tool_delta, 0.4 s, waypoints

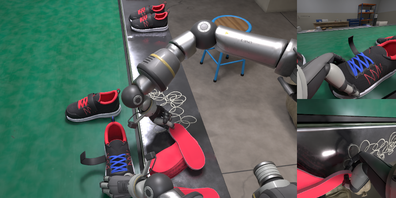R 87 757 630, 85 37 -37, -6 77 63, 0, tips 9 28 91, 17 41 90, 6 37 54, -8 36 48, -19 35 43. L -89 763 445, -9 79 61, 99 0 14, 75, tips 13 5 105, 17 -82 106, 4 -83 106, -10 -86 102, -22 -81 89. Camera 788, 0 70 72, 100 0 0

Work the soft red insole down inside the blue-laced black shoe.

R501502501501500500515t505493499i497518502m499500508r500498507l501497505 L500500500500499498485t498459498i499521501m500511500r501506501l500502501
